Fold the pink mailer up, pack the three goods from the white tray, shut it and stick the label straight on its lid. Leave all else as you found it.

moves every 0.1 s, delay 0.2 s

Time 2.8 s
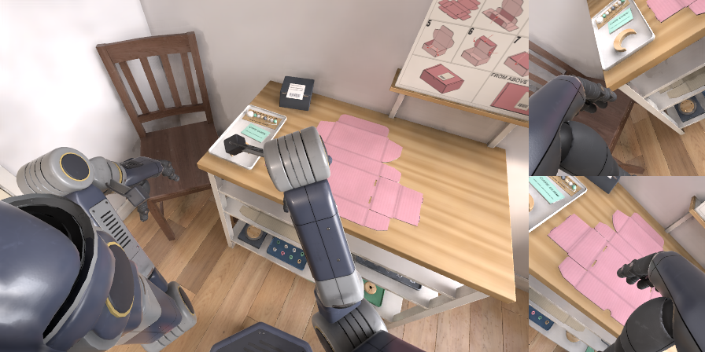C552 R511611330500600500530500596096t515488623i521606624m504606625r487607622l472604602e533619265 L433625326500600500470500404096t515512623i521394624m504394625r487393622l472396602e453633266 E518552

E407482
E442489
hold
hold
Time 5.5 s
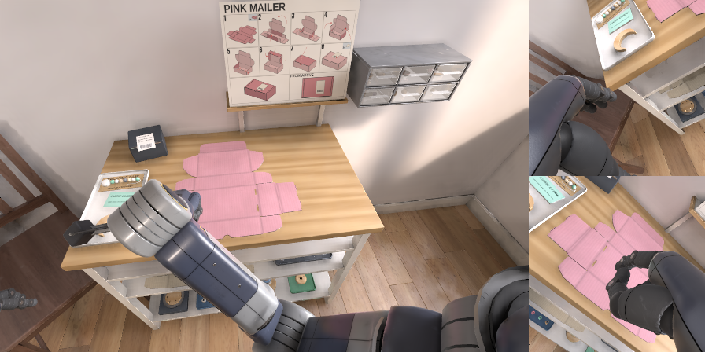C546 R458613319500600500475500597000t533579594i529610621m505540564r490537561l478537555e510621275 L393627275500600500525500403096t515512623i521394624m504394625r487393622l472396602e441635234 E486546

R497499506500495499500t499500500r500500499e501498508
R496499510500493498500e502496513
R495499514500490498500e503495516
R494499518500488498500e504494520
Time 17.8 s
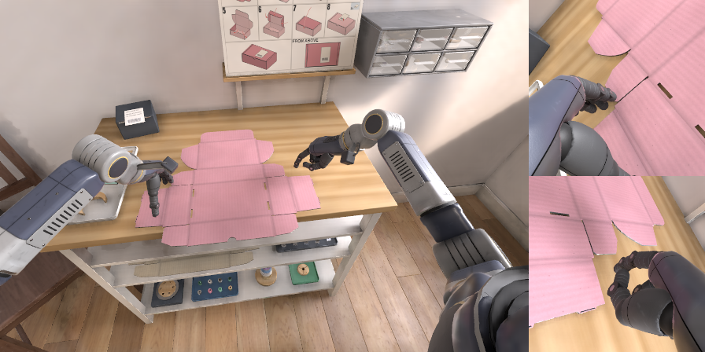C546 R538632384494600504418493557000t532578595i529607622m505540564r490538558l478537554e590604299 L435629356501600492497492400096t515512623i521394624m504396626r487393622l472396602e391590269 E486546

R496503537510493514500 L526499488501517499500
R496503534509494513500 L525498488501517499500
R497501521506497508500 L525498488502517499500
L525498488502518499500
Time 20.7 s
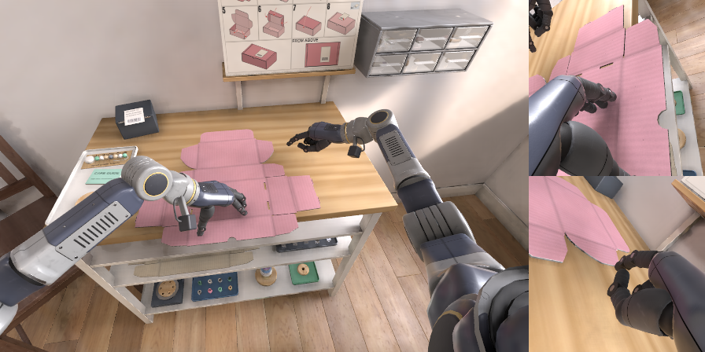C546 R534634405467593518418463544000t532578595i529610621m505540564r490538558l478537554e578600311 L474634340500600501416501446096t515512623i521394624m505394625r487393622l472396602e398595273 E486546

L499505495518500503500
L499505495518500502500m499500500
L499506495518500502500
L499506496518500502500m500501500
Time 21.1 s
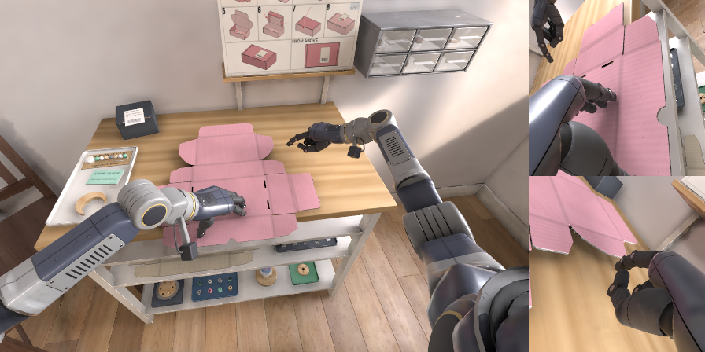C546 R534634405467593518418463543000t532578595i529610621m505540564r490538558l478537554e577600311 L474635340496597525416510447096t515513623i521394624m504393625r487393622l472396602e395600265 E486546

R497500499 L499506497517500502500
R487502501501499501500 L499506498510500501500
R475505504501497503500 Lm500501501
R471506505501497503500 L498504501501501500500t502499500
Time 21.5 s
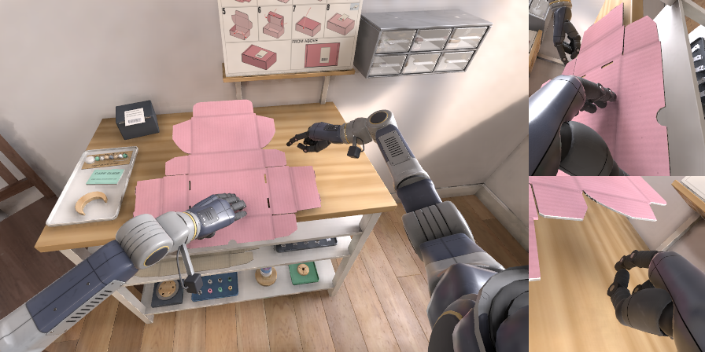C546 R533634405467593518418463544000t532578595i529610621m505540564r490538558l478537554e577600312 L474635339493586550415521451096t514513623i521394624m503393625r487393622l472396602e396610253 E486546

R471505505502498503500 L498504501m501502501
R472503503502498502500 L498504501500500500500
R472502502501498502500e487497506
R472502502501499502500e488498505 Lt502498501
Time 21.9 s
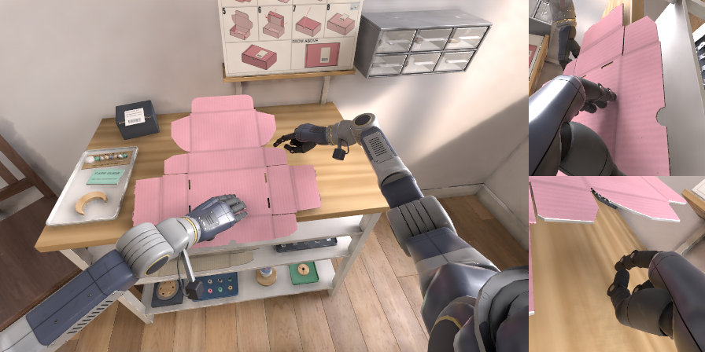C546 R522636407462591518418458539000t532578595i529610621m505540564r490538558l478537554e570600315 L474635339493585553415522452096t514513622i521394624m503393625r487393622l472396602e396611252 E486546

R474502501501499502500e487500503 L498504501499500499500
R481502499501500502500e490502501 L498504502492500499500m501502501
R489501499501500502500e494502499 L498503504484500498500t503498501
R494500499502500503500e497503499 L498502506481500497500
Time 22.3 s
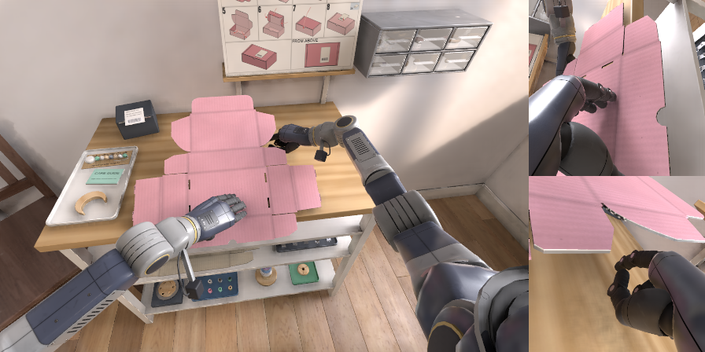C546 R509637408459589518419455537000t532578595i529610621m505540564r490538558l478537554e564599317 L474635339493585552415522452096t514513622i521394624m504393625r487393622l472396602e396611252 E486546

R498499500502500504500 L498503506480500497500t503498500
L498503505480500498500t502497500
R500498499501500501500 L498504504480500498500
R499496499502499504500 L499504504479500499500t501497501m500503501e508483525
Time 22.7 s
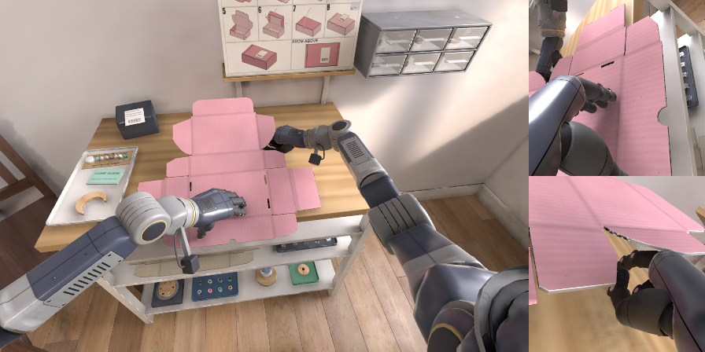C546 R506638408455587520421451536000t532578595i529610621m505540564r490538558l478537554e563600316 L474635340497596529416513448096t516513623i521394624m505393625r487393622l472396602e395601263 E486546

R499495498503498507500i500501500 L499505504479500499500t501497501e511484526
R499494496505498510500 L499506504478500499500t499501501
R499492493506498513500 L499508502479500500500t498503500
R499489491505497512500 L499510500486500502500m499502502
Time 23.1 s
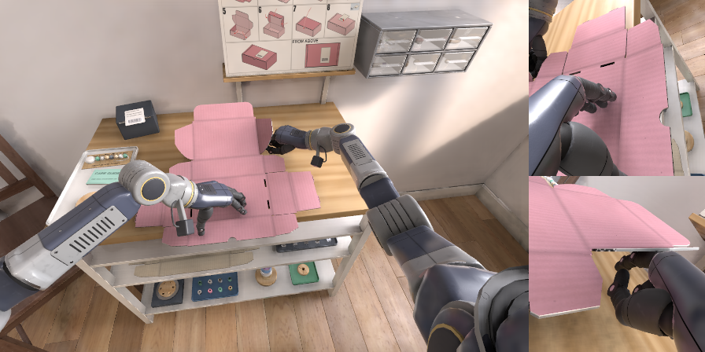C546 R506637408449583522424445533000t532578595i529609621m505540564r490538558l478537554e562601316 L474634341502600502416503446096t517509623i521394624m505394625r487393622l472396602e397594273 E486546

R500487489503495508500 L499510497493500503500m498501502
R502482485500492501500
R504479481498490494500
R505479479498488490500i501502499 L500510497m498501502
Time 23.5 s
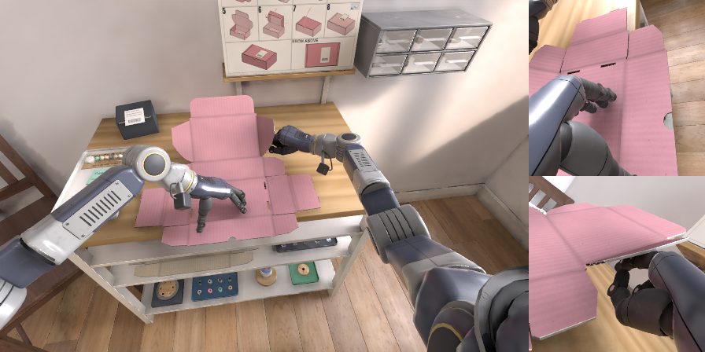C546 R505632404435572525432431525000t532578595i528609622m505540564r490538558l478537554e562605313 L474633342506599485416497446096t515512623i521394624m505394624r487393622l472396602e400592277 E486546

R506482478497486488500
R505487480497486487500 Lm498500503
R503492482498487486500
R502496485499487485500i502501499 Lm497500502
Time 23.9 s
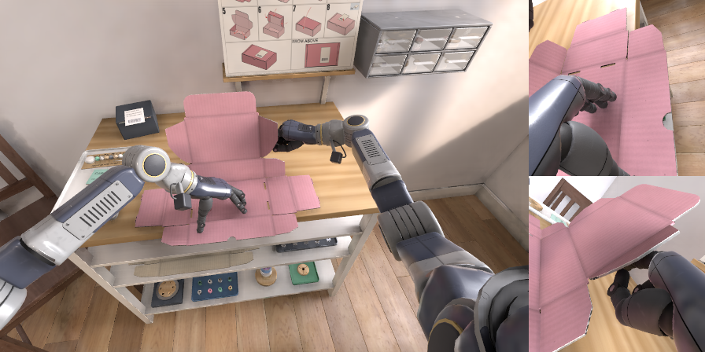C546 R507624395442581511420441514000t532578595i528610622m505540564r490538558l478537554e568601314 L474634342506599485416497446096t515512623i521394624m505395625r487393622l472396602e400592278 E486546

R501499488499488485500 Lm497499502
R500502491500489484500i502500500
R499504493501491483500e495481511 Lm497499501
R498504495501493483500e496482508
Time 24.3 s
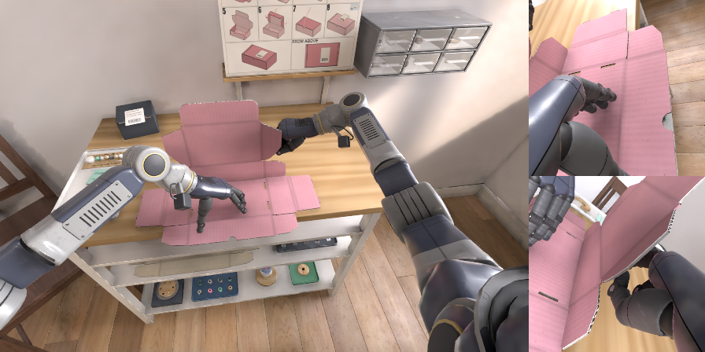C546 R510622388463593499407463497000t532578595i529611620m505540564r490538558l478537554e568592320 L474633342506599486416497446096t515512623i521394624m504395626r487393622l472396602e400592278 E486546

R498504494502495483500i501498501 Lm497499501
R499504493502497483500 Lm497498501
R499503492502499485500
R500503492504499491500i503497501
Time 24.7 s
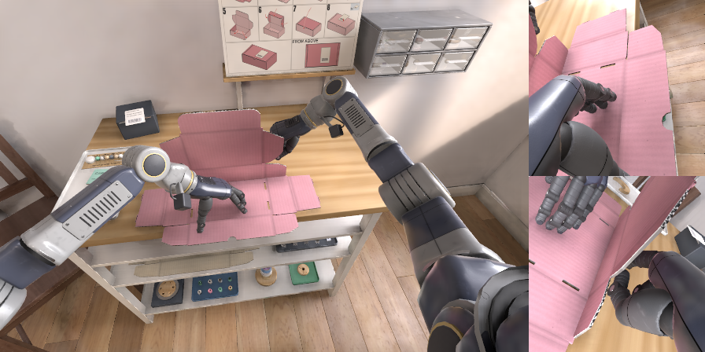C546 R510624386486599498402485488000t532578595i528612621m505540564r490538558l478537554e567587322 L474633342506599486416497446096t515512623i521394624m504394626r487393622l472396602e400592278 E486546

R501503494505500497500
R501503502501502501500
R500503511496503502500
R500507516496505506500i503497501 Lm498498501
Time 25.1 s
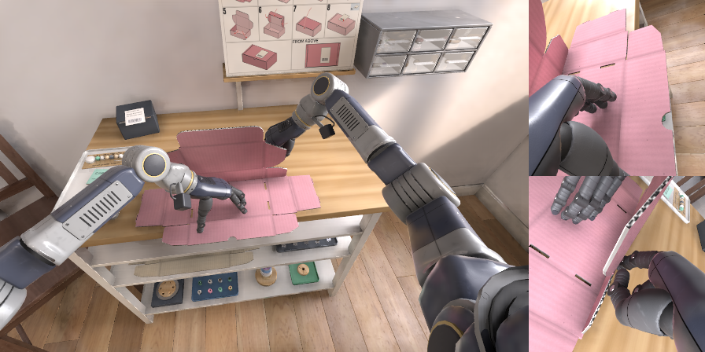C546 R510625384500600504401500488000t532578595i528611621m505540564r490538558l478537554e569588322 L474633342506599485416497446096t515512623i521394624m504394625r487393622l472396602e400592278 E486546

R500512516499508510500i502497501
R505516513500511511500
R512517509501513511500i500499500
R527515508501515509500i499501500
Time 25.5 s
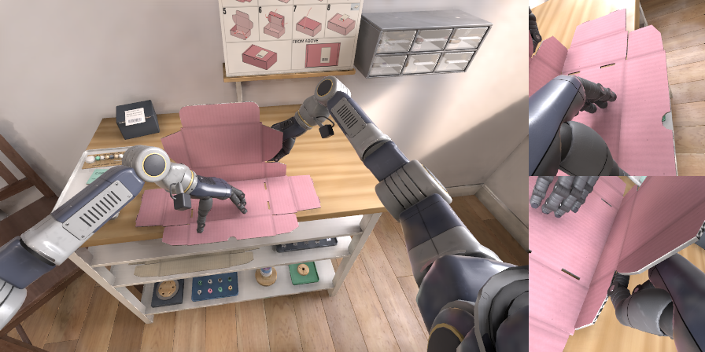C546 R510629390489599500401489498000t532579594i531608622m505540564r490538558l478537554e566589322 L474633342506599485416497446096t515512623i521394624m504394625r487393622l472396602e400592278 E486546

R538510508501515506500t501499500i498502499
R527505505501509503500 Lm497497501
R509502501
hold
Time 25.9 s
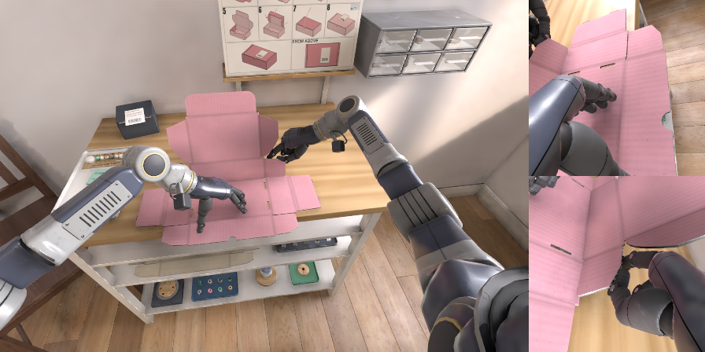C546 R520634393479598503404479517000t532578594i530609622m505540564r490538558l478537554e573595316 L474633342506599485416497446096t515512623i521394624m504394625r487393622l472396602e400592278 E486546

Lm498497500
hold
hold
R501500501 Lm498497501
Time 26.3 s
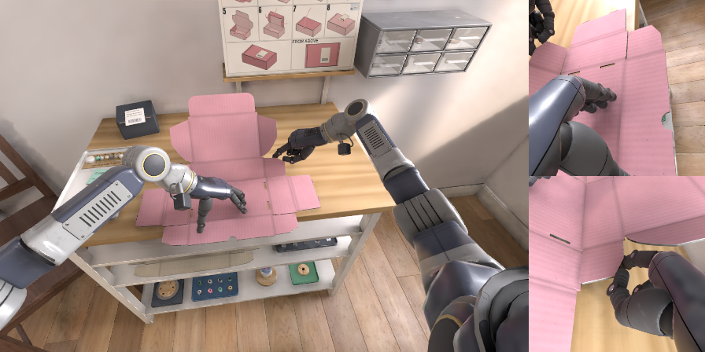C546 R522634394478598504404478519000t533578594i529609621m505540564r490538558l478537554e574596316 L474633342506599485416497446096t515512623i521394624m504394625r487393622l472396602e400592278 E486546

hold
hold
R500501500
hold
hold
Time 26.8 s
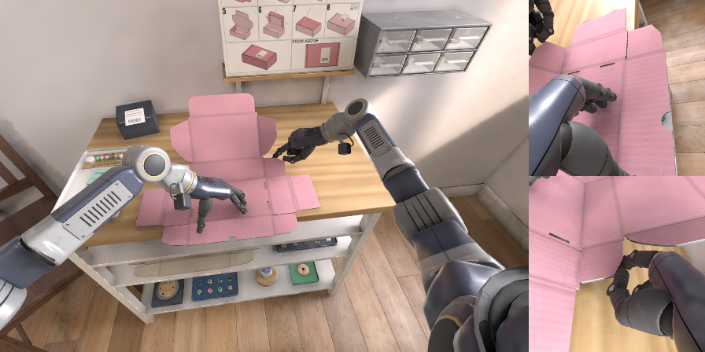C546 R522634394479598504404478519000t533578594i529610621m505540564r490538558l478537554e574596316 L474633342506599485416497446096t515512623i521394624m504394625r487393622l472396602e400592278 E486546

hold
R507501493499507497500i500500501e514508489
R513501485499513494500e525516478 Lm498497502
R511492477498514493500e525515476
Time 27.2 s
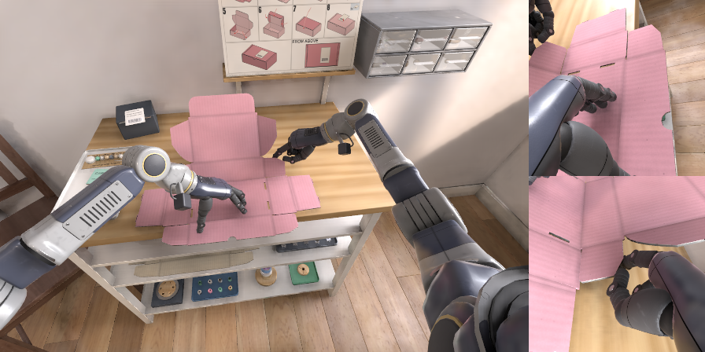C546 R522635394478598504404478519000t533578594i529610621m505540564r490538558l478537554e573596316 L474633342506599485416497446096t515512623i521394624m504394625r487393622l472396602e400592278 E486546

R504482472497514493500e521509479
R496479469496514492500e517505484 Lm497496501
R489480469496513492500i501499500e511501492
R481483477496509494500e503496502
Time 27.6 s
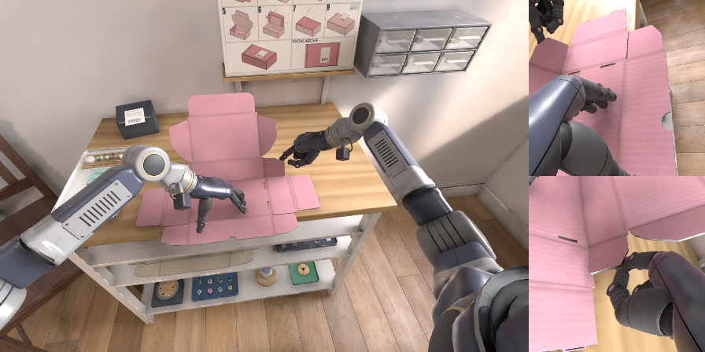C546 R527631385490599505409489540000t533578594i528610622m505540564r490538558l478537554e584602306 L474633342506599485416497446096t515512623i521394624m504394626r487393622l472396602e400592278 E486546

R476486487497505496500
R473492496498502498500i501502499
R472497502
R476502506i501503498 Lm498496500
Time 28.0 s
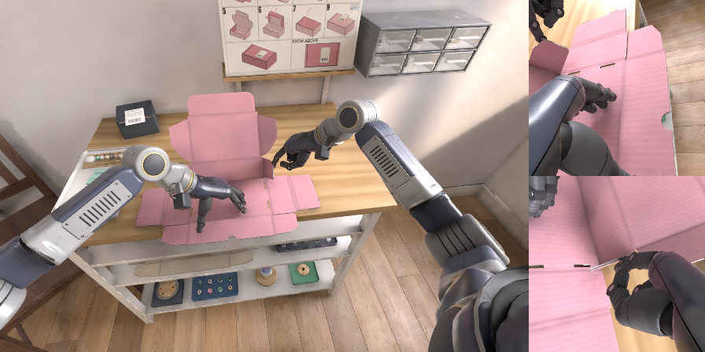C546 R520623375500600501415500553000t533578594i528608622m505540564r490538558l478537554e586601306 L474633342506599486416497446096t515512623i521394624m504394626r487393622l472396602e400592278 E486546

R480505507
R486506507
R492505505
R507498497i501501500
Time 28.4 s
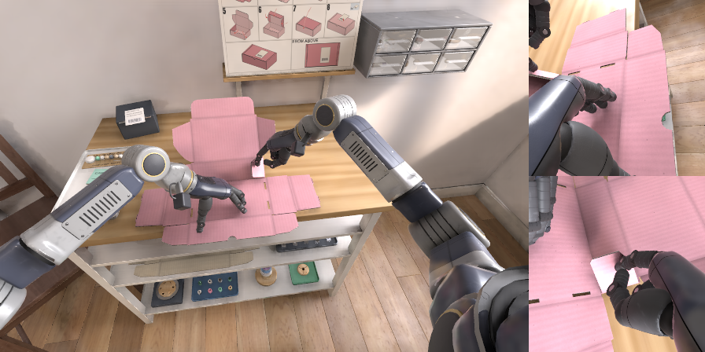C546 R509624376500600500415501553000t533578594i529609621m505540564r490538558l478537554e580599311 L474633342506599485416497446096t515512623i521394624m504394625r487393622l472396602e400592278 E486546

R522493491
R534496492e520502485
R537501493500499500500
R526500484500493500500i499499500
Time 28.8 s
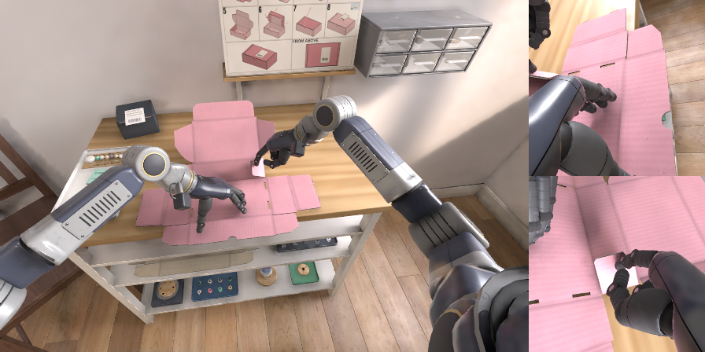C546 R512623376500600500415500553000t533578594i530611621m505540564r490538558l478537554e582600309 L474633342506599485416497446096t515512623i521394624m504393625r487393622l472396602e400592278 E486546

R511497474499487499500 Lm497496500
R490499478498485497500
R472504488498485495500
R462506498498485494500 Lm497496501
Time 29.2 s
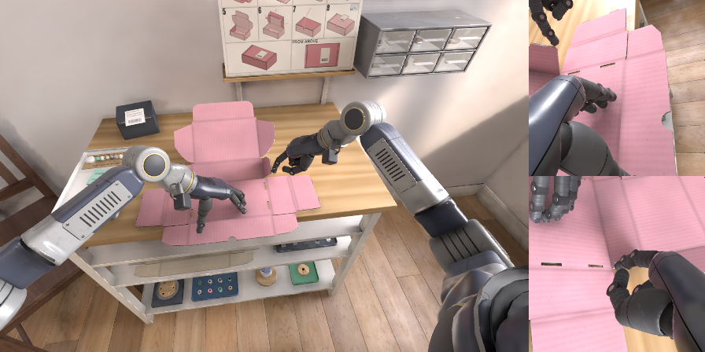C546 R523623368500600500410500544000t533578594i529610621m505540564r490538558l478537554e588602303 L474634342506599485416497446096t515512623i521394624m504394625r487393622l472396602e400593278 E486546

R460506505498486494500e473481530
R460505510498486494500e468478531
R461504514499486494500
R461505515500485495500 Lm498496501
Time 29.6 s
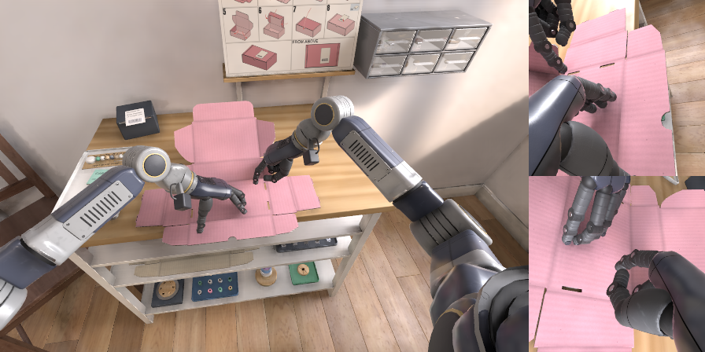C546 R508625366509600498403509523000t533578594i529610621m505540564r490538558l478537554e580597312 L474634342506599485416497446096t515512623i521394624m504393625r487393622l472396602e400593278 E486546

R462507514500485496500
R462510513500485496500
R465512512501486497500
R479519508501492499500
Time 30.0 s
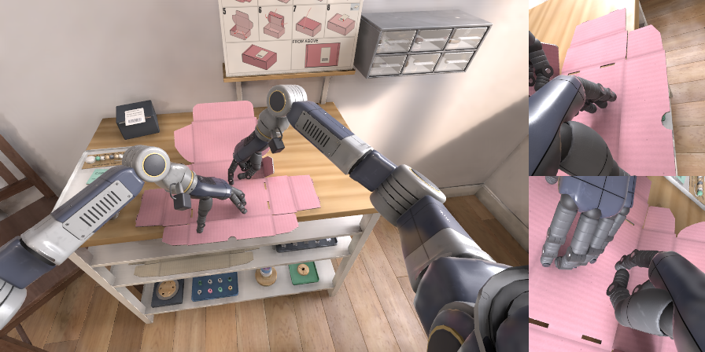C546 R491627372518598500402518500000t533578594i529610621m505540564r490538558l478537554e561588324 L474633342506599485416497446096t515512623i521394624m504394625r487393622l472396602e400592278 E486546

R494525503
R502518500500500500500 Lm497497501
R504516500i499499501
Ri500499501
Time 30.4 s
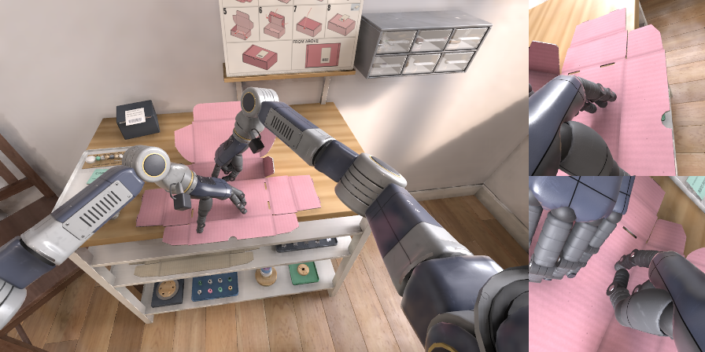C546 R480633376519598503403519487000t533578594i529608621m505540564r490538558l478537554e547585326 L474634342506599485416497446096t515512623i521394624m504393625r487393622l472396602e401593278 E486546

hold
R503515499i499499501 Lm499497500
R504514498 L501510498 B501501500
R506514496 L504510496 B504503500
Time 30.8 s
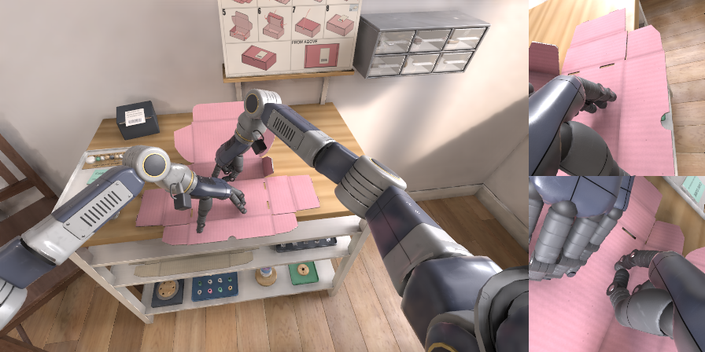C546 R480633377516599502402516486000t533578594i529609621m505540564r490538558l478537554e547586326 L474633343506599486416497446096t515512623i521394624m503393626r487393622l472396602e400593279 E486546

R508514495i499500501 L506510494 B506505500
R509514494e510503498 L507510493m500497501 B508507499
R510514492 L508510491496500503500 B509508499
R511514491i499501500 L510510491 B510508499
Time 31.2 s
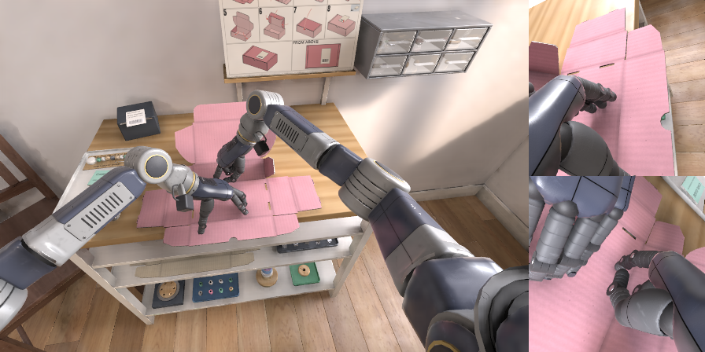C546 R482633376515599502402516486000t533578594i529609621m505540564r490538558l478537554e549587326 L475633341505599485416497446096t515512623i521394624m503393625r487393622l472396602e400593279 E486546

R512515491 L510510491 B510508499
R512515491i499502499 L510510490 B510509499
R511514491501500493500i498502499 L510510491 B510508499
R509514492i498502499 L508510492m500497501 B509507499
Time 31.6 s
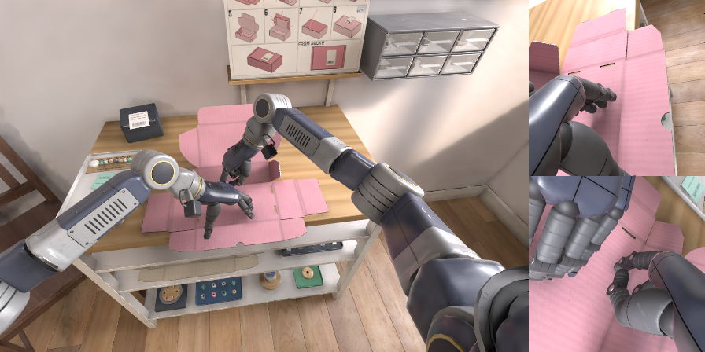C546 R486633372515599502402515486000t533578594i529609622m505540564r490538558l478537554e556589324 L479633338506599485416497446096t515512623i521394624m504394625r487393622l472396602e401594279 E486546

R507514494i498501500 L506510493e503496506 B506505500
R505514496 L504510495 B504503500
R503514497
Lm499498501
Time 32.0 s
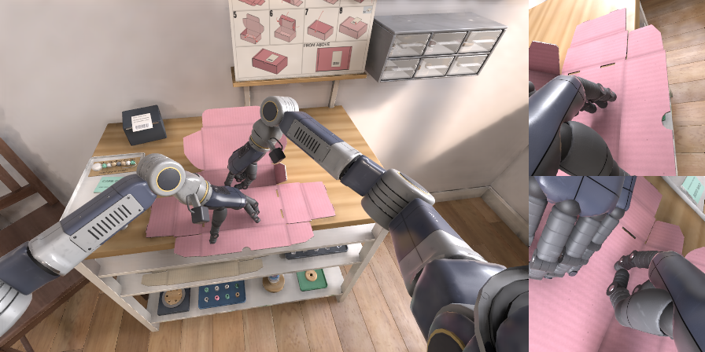C546 R490633369515599502402515485000t533578594i530610622m505540564r490538558l478537554e560591323 L483633335506599485416497446096t515512623i521394624m504393625r487393622l472396602e401594279 E486546

Ri497502499 L501510498
Ri498502499
Ri498502499
hold
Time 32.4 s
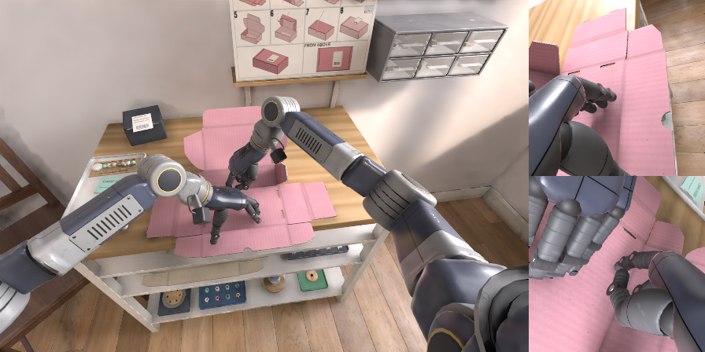C546 R490633369515599502402516485000t533578594i529610621m505540564r490538558l478537554e560591323 L483633335506599486416497445096t515512623i521394624m504394625r487393622l472396602e401593279 E486546

Ri498501500
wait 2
R500508501500500497500 L499506500498500502500
R500513501501501494500 L499510499496501503500
R501514501 L500510498495501504500
hold
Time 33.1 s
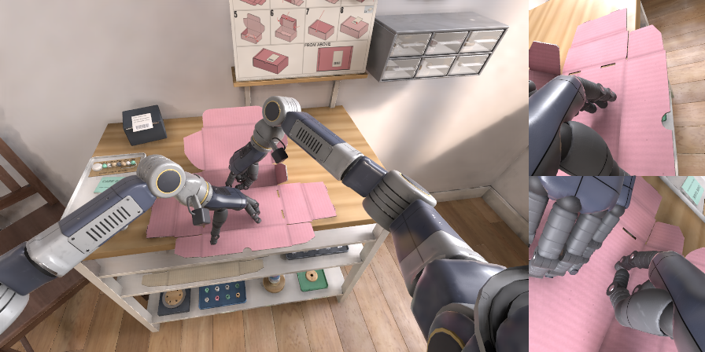C546 R490633369514599501402514485000t533578594i529610621m505540564r490538558l478537554e560591322 L483633335507599486416498445096t515512623i521394624m505394626r487393622l472396602e401593278 E486546

Ri496500500 L500511498
hold
hold
Le508506503
Ri496499500 Le512514501
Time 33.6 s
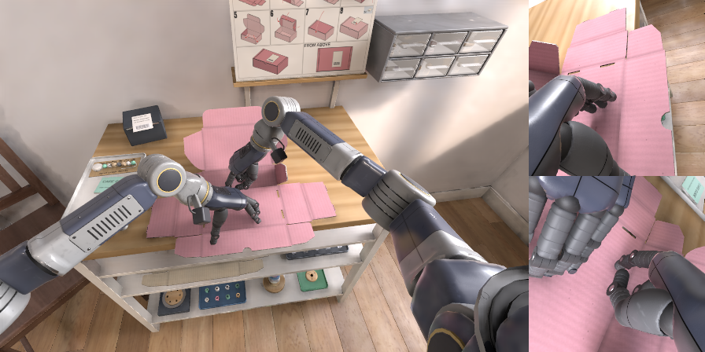C546 R490633370515599502402515485000t533578594i530611621m505540564r490538558l478537554e560591323 L483633335506599485416497445096t515512623i521394624m504393625r487393622l472396602e401593279 E486546

Le513514501
Ri495499501
R501514500i495498501
Lm499499501
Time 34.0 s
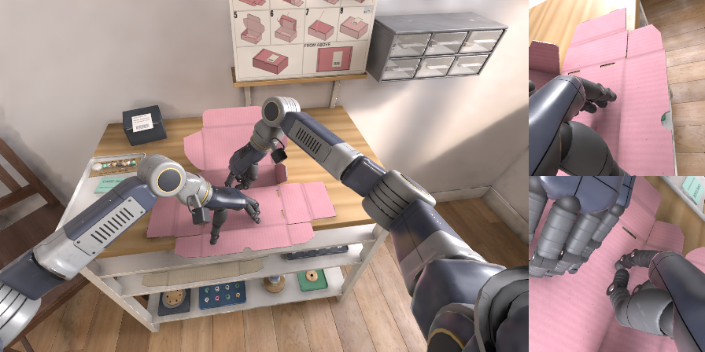C546 R490634369515599502402515485000t533578594i530611620m505540564r490538558l478537554e560591323 L483633335506599485416497445096t515512623i521394624m504393625r487393622l472396602e403598277 E486546

hold
Ri496498501
Ri496499501 Lt500498501i500502501m500502501r500503500l500502501
L499505495501500503500t500490501i500511501m500512500r500511500l500508504
Ri495499502 L497497491508498503500t500488501i500511501m500513500r500512500l500508504
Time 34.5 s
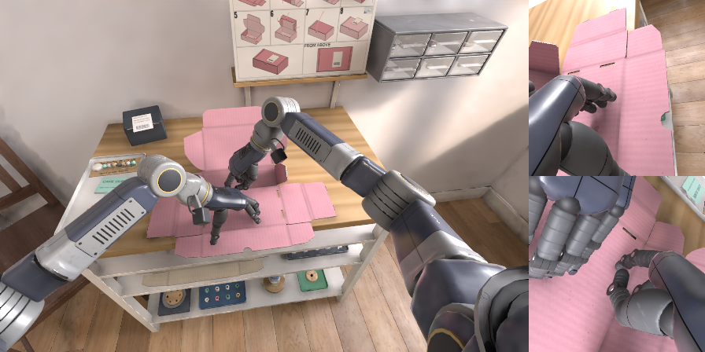C546 R490634369515599502402515485000t533578594i529610621m505540564r490538558l478537554e560592323 L483633335506599485416497445096t515512623i521394624m504393625r487393622l472396602e403599277 E486546

Ri495497502 L496492487512497500500t500487501i500512500m501513501r500512500
Ri495497502 L497491484514497497500i500509500m500511501r500510500l501506503
Ri495499501 L497496481513497494500i500505500m500505500r500505500l501507503
Ri495499501 L498501480512497491500t500497498i500504500m500505500r500504500
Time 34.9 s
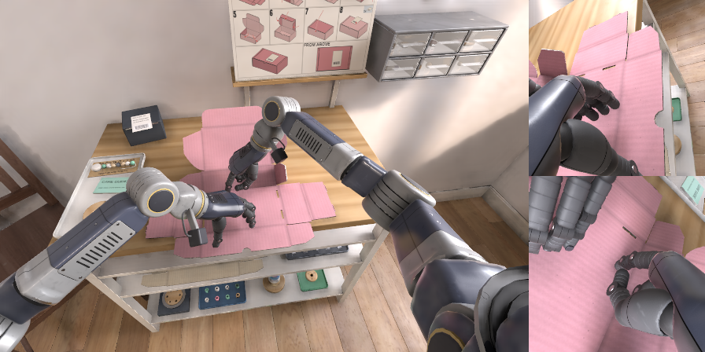C546 R490634369514599502402514484000t533578594i529611621m505540564r490538558l478537554e560591322 L482631331506600501418506443076t515498627i521408625m504406625r488408622l472404606e400602271 E486546

L499506481512498489500t500501500i500503500
Ri495498500 L499509483512499489500t500490501i500508500m500505500
Ri494498500 L499512488512499489500t500499500i500501500m500501500e507521448
Ri494497500 L500515493512501489500t500488499i500505500m500502499e504511455
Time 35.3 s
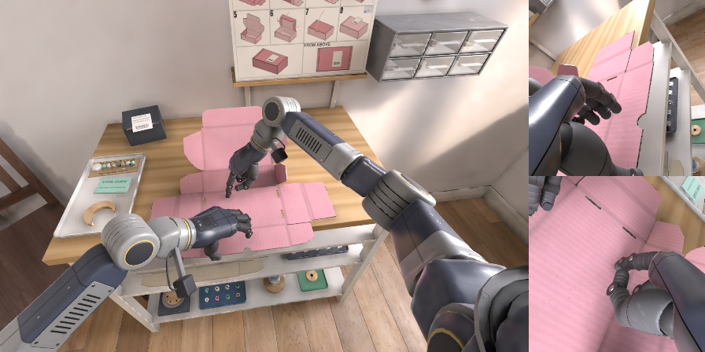C546 R490634369514599502402514484000t533578594i529611622m505540564r490538558l478537554e560591322 L482632323520596521423528443068t515496625i521414625m504412626r488413622l473410609e398614251 E486546

L499517498512502489500t500502499i500496500m500499500e499502465
L498518501511502489500
L495517507510501489500e498498484
Ri495497501 L491513513509500489500e518513484
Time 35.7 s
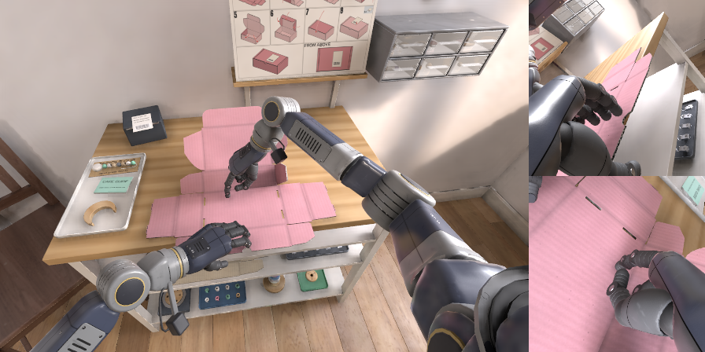C546 R490634369514599502402514484000t533578594i529610621m505540564r490538558l478537554e560591323 L483638321536585538429552452059t515489625i521416626m504414625r488413622l473411609e400620230 E486546

Ri495496501 L493500512507501491500e522516488
Ri495496502 L497486506504501495500e507505497
L499480503501499499500e491494505
L499479503500497501500e482488510
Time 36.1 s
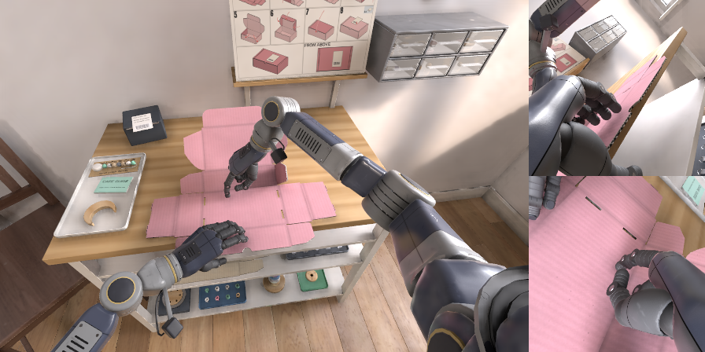C546 R489634369514599502402514484000t533578594i529610620m505540564r490538558l478537554e560591323 L481638325548573548438567460064t515492624i521413625m504413625r488413622l473411609e405623224 E486546

L500481506498496502500t499500500
Ri495497502 L500481509496495504500
L501481512495495506500
L501484516493495508500t496496500
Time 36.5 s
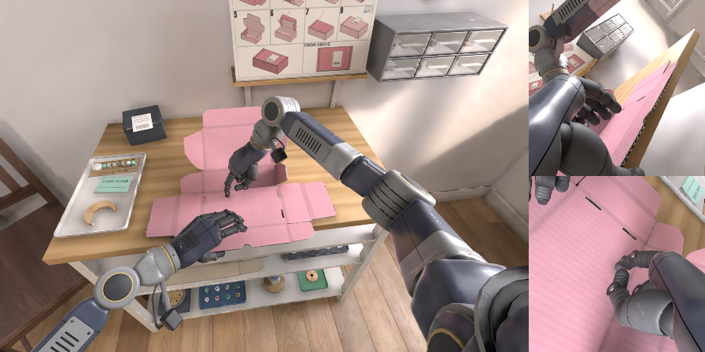C546 R489633369514599502402514484000t533578594i529610621m505540564r490538558l478537554e560591323 L481631327544576548438564455068t517496624i521413625m504413625r488413622l473411609e398618228 E486546

L500490514494495507500t496494500
Ri496498500 L499496508t496492501
Ri496499500 Lt496492501
Ri496498501 Lt497492501
